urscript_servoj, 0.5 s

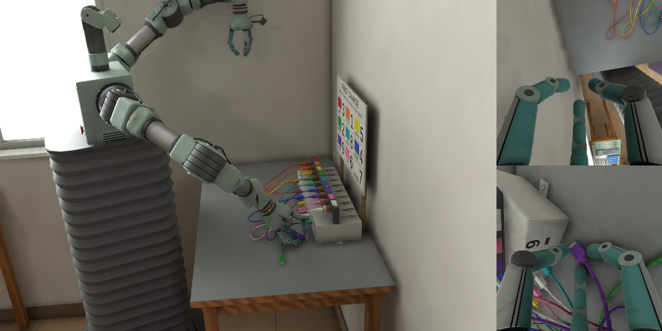R joints 61 64 -106 97 25 -43 -64, 523 -427 21, 62 -7 -78, -72 34 -61, 32, tips 0 -24 147, 19 10 146, -23 15 148. L joints 129 10 -132 43 -84 122 -110, 599 176 528, 0 0 -100, 0 -100 0, 30, tips 0 23 147, 20 -11 147, -20 -11 147. Torso joints 444. Camera -118 -1737 902, 32 86 -39, 93 -37 -7
servoj([1.0626, 1.1105, -1.8485, 1.6914, 0.4299, -0.7419, -1.1104]) # right
rq_move(198) # right
set_thumb([0.000, -0.024, 0.147]) # right
set_index([0.019, 0.010, 0.146]) # right
set_middle([-0.023, 0.015, 0.148]) # right
servoj([2.2499, 0.1820, -2.2987, 0.7548, -1.4662, 2.1363, -1.9236]) # left
rq_move(202) # left
set_thumb([0.000, 0.023, 0.147]) # left
set_index([0.020, -0.011, 0.147]) # left
set_middle([-0.020, -0.011, 0.147]) # left
set_torso([0.444])

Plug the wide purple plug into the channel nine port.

servoj([1.2545, 1.1117, -2.0477, 1.5938, 0.7122, -0.4578, -1.3762]) # right
rq_move(194) # right
set_index([0.023, 0.016, 0.148]) # right
set_middle([-0.021, 0.012, 0.147]) # right
servoj([2.2521, 0.1806, -2.3010, 0.7505, -1.4669, 2.1419, -1.9296]) # left
rq_move(200) # left
set_index([0.020, -0.012, 0.147]) # left
set_middle([-0.020, -0.012, 0.147]) # left
set_torso([0.442])
